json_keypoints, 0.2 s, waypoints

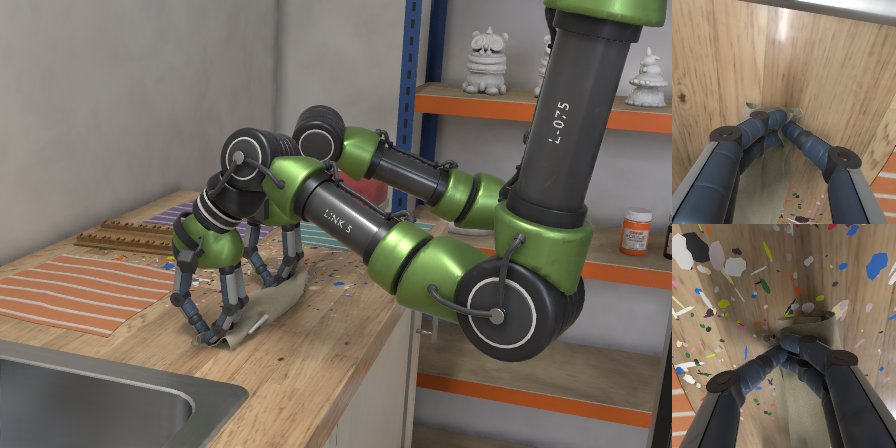R 503 -99 928, -2 0 -100, -100 4 2, 0, tips 0 -6 146, 12 5 147, -12 3 147. L 504 113 928, -2 -1 -100, 100 6 -2, 0, tips 0 6 146, 12 -6 147, -12 -8 147. Base. Camera 86 950 1330, 28 -92 -27, -95 -30 5
{"right": {"points": [505.7, -99.2, 1048.0, 513.4, -99.2, 927.8, 493.4, -98.5, 928.2], "thumb": [0.0, -5.5, 145.6], "index": [11.5, 5.1, 147.2], "middle": [-11.5, 2.8, 147.0]}, "left": {"points": [505.6, 114.5, 1048.2, 513.8, 114.0, 928.0, 493.8, 112.8, 928.3], "thumb": [0.0, 6.2, 146.1], "index": [11.5, -5.6, 147.5], "middle": [-11.5, -8.2, 146.7]}, "base": [0.0, 0.0, 0.000]}

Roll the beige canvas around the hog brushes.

{"right": {"points": [504.6, -99.3, 1052.8, 513.8, -99.5, 932.7, 493.8, -98.8, 932.8], "thumb": [0.0, 12.0, 136.6], "index": [11.5, -10.8, 140.2], "middle": [-11.5, -10.9, 140.1]}, "left": {"points": [504.0, 114.7, 1052.4, 513.5, 114.7, 932.4, 493.5, 113.5, 932.5], "thumb": [0.0, -12.5, 136.4], "index": [11.5, 10.3, 140.1], "middle": [-11.5, 5.4, 141.0]}}
